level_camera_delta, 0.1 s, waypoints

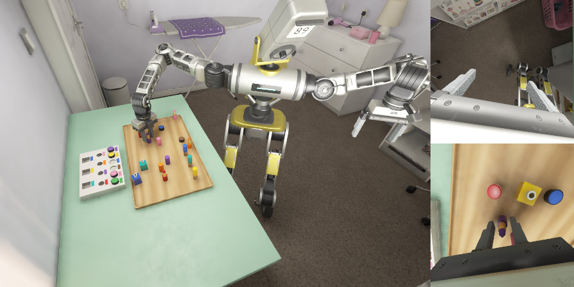R -309 743 862, 0 100 0, 60 0 80, 34. L 550 484 596, 0 100 0, -98 0 19, 110. Base. Camera 781, 2 67 74, 100 -3 0

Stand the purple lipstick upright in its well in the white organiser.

R500500500500500500466 L501500501 B500500500
